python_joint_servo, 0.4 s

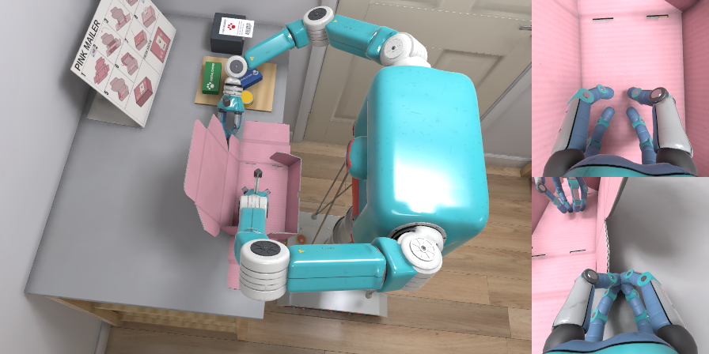R joints 46 50 -57 78 -56 54 -121, 497 -167 878, 2 82 -56, 64 -44 -63, 0, tips 0 -6 118, 5 0 121, 0 7 120, -5 0 121. L joints 99 36 -121 108 -89 16 -50, 388 42 872, 1 -46 -89, -72 -62 31, 30, tips 0 22 123, 21 0 123, 0 -22 123, -22 0 123. Torso joints 482. Base. Camera 366 531 2115, 0 -42 -91, -99 -10 5
right.servo_j([0.803, 0.869, -0.990, 1.363, -0.973, 0.944, -2.114])
right.gripper.move(0.000)
right.move_thumb(0.000, -0.006, 0.118)
right.move_index(0.005, 0.000, 0.121)
right.move_middle(0.000, 0.007, 0.120)
right.move_ring(-0.005, 0.000, 0.121)
left.servo_j([1.731, 0.620, -2.114, 1.886, -1.555, 0.277, -0.864])
left.gripper.move(0.030)
left.move_thumb(0.000, 0.022, 0.123)
left.move_index(0.021, 0.000, 0.123)
left.move_middle(0.000, -0.022, 0.123)
left.move_ring(-0.022, 0.000, 0.123)
torso.move(0.482)
base.move(0.000, 0.000, 0.000)

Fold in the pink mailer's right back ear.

right.servo_j([0.736, 1.014, -1.066, 1.743, -1.153, 0.681, -1.901])
right.move_thumb(0.000, -0.001, 0.115)
right.move_index(-0.009, 0.000, 0.111)
right.move_middle(0.000, -0.008, 0.110)
right.move_ring(0.011, 0.000, 0.110)
left.servo_j([1.716, 0.609, -2.117, 1.871, -1.556, 0.271, -0.866])
left.gripper.move(0.039)
left.move_middle(0.000, -0.031, 0.125)
left.move_ring(-0.040, 0.000, 0.127)
